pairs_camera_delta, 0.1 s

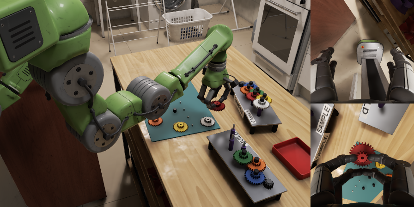R 208 0 1055, 4 80 60, -75 42 -51, 21, tips 18 -18 131, 18 19 130, -18 6 130, -18 -6 130. L -341 -16 1124, 3 79 61, 90 24 -37, 126, tips 18 74 147, 18 -74 147, -18 -74 147, -18 74 147. Base. Camera 762, -4 -79 -61

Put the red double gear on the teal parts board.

R: position x=-15 y=-5 z=+43 rotation rx=+0.0 ry=-7.4 rz=-6.0 grip=-14 thumb thumb_x=+0 thumb_y=+8 thumb_z=-4 index index_x=+0 index_y=-14 index_z=-7 middle middle_x=+0 middle_y=-11 middle_z=-7 ring ring_x=+0 ring_y=+11 ring_z=-7 | L: position x=+0 y=+0 z=+0 rotation rx=+0.0 ry=+0.0 rz=-0.1 | base forward=+0 left=+0 turn_left=+0.0
